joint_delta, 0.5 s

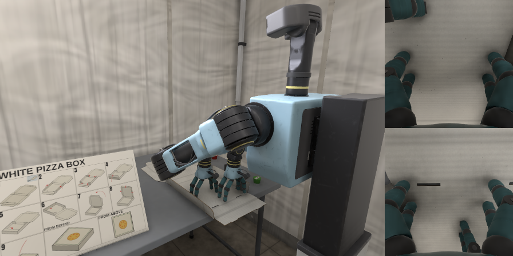R joints 54 32 -87 114 55 -88 -7, 335 -57 26, 0 0 -100, 1 100 0, 108, tips 18 -62 131, 19 62 131, -19 61 131, -19 -60 132. L joints 54 20 -80 89 56 -87 -24, 429 32 15, 0 0 -100, 2 100 0, 107, tips 18 62 131, 19 -62 132, -19 -62 131, -19 62 132. Torso joints 732. Base. Camera -305 644 548, 78 -58 -23, -59 -81 1

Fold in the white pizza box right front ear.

R501505501500500502495501i500500500m500500500r500497499 L496502500496499510496496t500498500i500501500m500500501r500497500 B500500500
